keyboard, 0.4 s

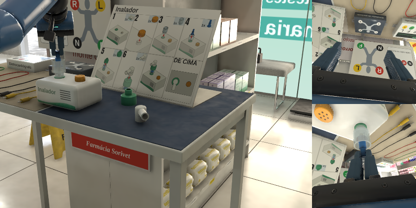R -286 191 1057, -15 82 55, -96 0 -27, 10. L -398 54 1208, 35 82 45, -79 0 61, 94. Camera 349, 0 32 95, 100 0 0

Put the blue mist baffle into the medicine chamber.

R> f13 x10
